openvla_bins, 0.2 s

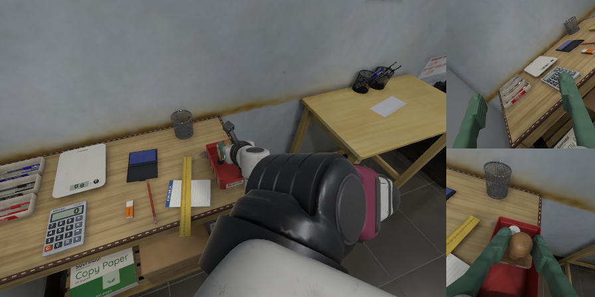R 15 -13 718, -29 -22 93, 94 -26 24, 28. L -554 318 337, -2 -69 72, 94 24 25, 100. Camera 671, 0 -67 -74

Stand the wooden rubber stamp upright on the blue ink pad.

123 128 125 126 127 128 43 128 128 128 128 128 128 255
